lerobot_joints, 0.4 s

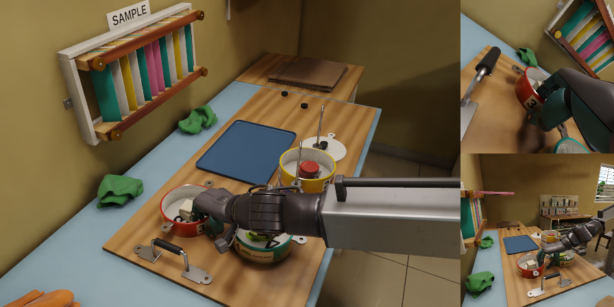R joints 18 74 265 -47 -28 58, 871 -320 39, 25 -23 -94, 70 -63 34, 27, tips 15 27 122, 21 68 123, 4 68 123, -12 69 119, -27 70 107. Torso joints 694. Base. Camera 758 237 640, 7 -81 -58, -100 -7 -2
{"j1.pos": 17.6, "j2.pos": 74.1, "j3.pos": 264.9, "j4.pos": -47.4, "j5.pos": -27.9, "j6.pos": 57.9, "grip.pos": 29, "thumb_x.pos": 15.4, "thumb_y.pos": 26.6, "thumb_z.pos": 122.1, "index_x.pos": 21.4, "index_y.pos": 68.5, "index_z.pos": 123.4, "middle_x.pos": 3.6, "middle_y.pos": 68.4, "middle_z.pos": 122.8, "ring_x.pos": -12.1, "ring_y.pos": 68.7, "ring_z.pos": 119.1, "little_x.pos": -27.3, "little_y.pos": 70.4, "little_z.pos": 107.5, "t1.pos": 694.2, "forward.pos": 0.0, "left.pos": 0.0, "turn_left.pos": 0.0}

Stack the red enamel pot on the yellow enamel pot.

{"j1.pos": 17.6, "j2.pos": 74.1, "j3.pos": 264.7, "j4.pos": -47.3, "j5.pos": -27.9, "j6.pos": 57.8, "grip.pos": 15, "thumb_x.pos": 15.4, "thumb_y.pos": 31.6, "thumb_z.pos": 122.1, "index_x.pos": 21.4, "index_y.pos": 60.4, "index_z.pos": 122.4, "middle_x.pos": 3.6, "middle_y.pos": 63.4, "middle_z.pos": 122.8, "ring_x.pos": -12.1, "ring_y.pos": 64.7, "ring_z.pos": 119.1, "little_x.pos": -27.3, "little_y.pos": 69.4, "little_z.pos": 107.5, "t1.pos": 694.2, "forward.pos": -0.3, "left.pos": 0.0, "turn_left.pos": 0.0}
